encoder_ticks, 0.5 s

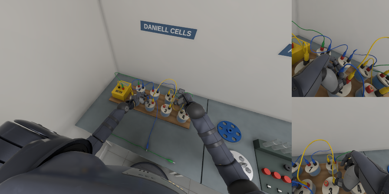R joints 21 16 -42 103 1 -64 84, 561 -15 188, 24 55 -80, 92 -39 0, 9, tips 18 30 107, 18 64 108, 6 44 74, -10 40 66, -21 39 60. L joints -2 15 -8 90 44 -24 37, 560 170 104, 41 -75 -52, -88 -48 -1, 2, tips 21 -35 106, 19 -58 108, 7 -45 63, -10 -43 56, -22 -41 51. Torso joints 900. Base. Camera 118 25 753, 56 21 -80, 35 -94 0
2289,2230,1572,3225,2059,1320,3008,9,18,30,107,18,64,108,6,44,74,-10,40,66,-21,39,60,2027,2218,1961,3073,2544,1779,2471,2,21,-35,106,19,-58,108,7,-45,63,-10,-43,56,-22,-41,51,900,0,0,2048

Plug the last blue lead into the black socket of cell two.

2291,2229,1572,3223,2060,1319,3007,9,18,31,106,18,64,108,6,44,74,-10,40,66,-21,39,60,2028,2216,1960,3069,2541,1772,2472,0,20,-55,94,23,-38,94,7,-45,63,-10,-43,56,-21,-41,51,899,0,0,2048
